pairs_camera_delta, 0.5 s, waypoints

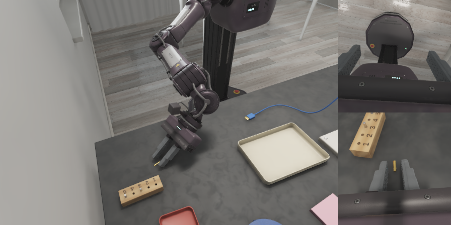R -26 133 592, -62 78 10, -58 -54 61, 22. L 445 -457 713, 8 71 70, -89 36 -27, 110. Camera 525, -8 -71 -70

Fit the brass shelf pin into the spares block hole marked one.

R: position x=+0 y=+2 z=+2 grip=-22 | L: position x=+0 y=+0 z=+0 rotation rx=-0.1 ry=+0.0 rz=+0.0
